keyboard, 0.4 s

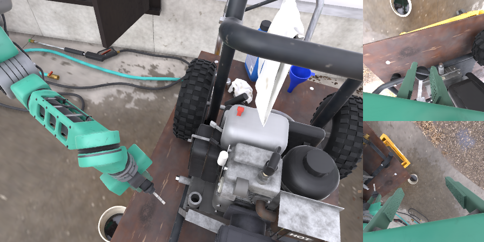R -208 525 -14, 0 100 0, -65 0 -76, 104. L -65 715 286, 30 95 9, 68 -28 68, 29. Base. Camera 1447, 4 82 57, 100 -5 0

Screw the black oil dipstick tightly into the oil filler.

L> d15 r53 s24 i18 e20 j7 x29
